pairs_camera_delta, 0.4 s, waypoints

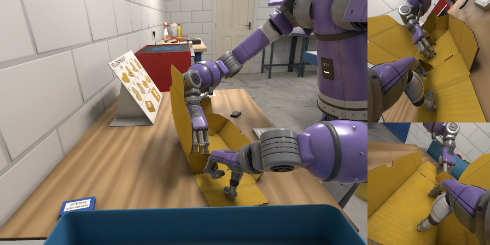R 55 81 803, 3 92 38, 19 37 -91, 85, tips 16 -2 125, 21 94 126, 3 102 125, -13 99 122. L 88 161 627, -28 84 46, 49 54 -69, 29, tips 16 -17 107, 16 -77 108, 6 -44 75, -10 -40 67. Base. Camera 1210, -4 -92 -39

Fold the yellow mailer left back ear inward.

R: position x=+2 y=+15 z=+11 rotation rx=+0.9 ry=-0.1 rz=-0.6 grip=-30 thumb thumb_x=-1 thumb_y=+18 thumb_z=+1 index index_x=-1 index_y=-8 index_z=+0 middle middle_x=+1 middle_y=-10 middle_z=+1 ring ring_x=+0 ring_y=+0 ring_z=+0 | L: position x=-12 y=-22 z=+42 rotation rx=+0.1 ry=+0.2 rz=+0.3 grip=+1 thumb thumb_x=+0 thumb_y=+0 thumb_z=+0 index index_x=+0 index_y=-1 index_z=-1 middle middle_x=+0 middle_y=+0 middle_z=+0 ring ring_x=+0 ring_y=+0 ring_z=+0 | base forward=+0 left=+0 turn_left=+0.0
